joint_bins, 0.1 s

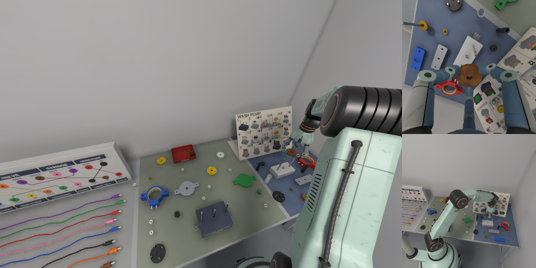R joints 50 31 84 6 61 -52, 357 -425 177, 0 0 -100, 100 -1 0, 41, tips 0 -28 146, 24 13 146, -26 16 146. Torso joints 289. Base. Camera 52 182 700, 73 -24 -64, -32 -95 0

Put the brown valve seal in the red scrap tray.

121 123 132 127 128 136 47 128 128 128 128 128 128 128 128 128 128 128 128 128
